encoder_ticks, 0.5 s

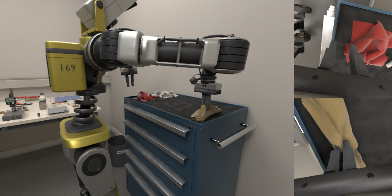R joints 83 49 -86 93 -94 89 -136, 480 -247 435, 0 0 -100, -1 100 0, 3. L joints 97 74 -88 128 -88 93 -36, 352 283 506, 9 1 -100, 100 0 9, 25. Torso joints 484. Base. Camera -117 -626 614, 55 81 -20, 83 -56 0
2995,2604,1073,3107,975,3063,496,3,3151,2891,1044,3506,1050,3102,1640,25,484,0,0,2048

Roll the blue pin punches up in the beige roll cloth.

3009,2612,1048,3106,983,3049,489,4,3152,2891,1040,3506,1048,3099,1640,25,485,0,0,2048
